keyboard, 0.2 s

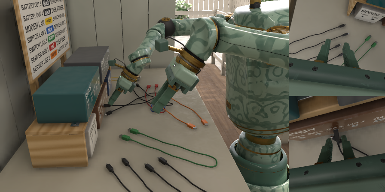R -144 443 1017, -58 82 -2, -1 2 100, 23. L 27 283 619, -57 82 -1, -1 1 100, 30. Base. Camera 1324, -1 39 92, 100 2 0

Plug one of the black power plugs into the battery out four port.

R> d35 r15 w7 e1 j1
